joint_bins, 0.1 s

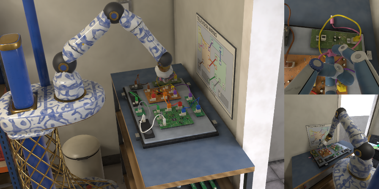R joints 9 43 0 102 61 54 -30, 557 95 101, 13 69 -71, 92 -36 -18, 19, tips 0 28 102, 12 2 148, -11 2 148. Torso joints 591. Base. Camera 107 -1742 1053, 15 86 -49, 98 -21 -6

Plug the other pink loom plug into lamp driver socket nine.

129 131 125 125 128 135 148 7 128 128 128 128 128 128 128 128 128 128 128 128 128
